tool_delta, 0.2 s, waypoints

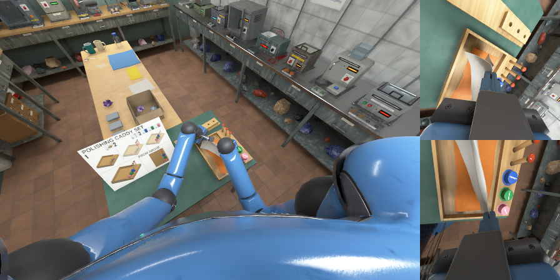R 119 713 364, 23 93 30, 57 -38 73, 3. L -29 715 481, 30 87 38, 53 -49 69, 3. Base. Head -12 57. Camera 869, 0 84 54, 100 0 0

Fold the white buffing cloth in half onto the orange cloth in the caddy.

R493513505499494514502 L491532516496492513503 B500500500
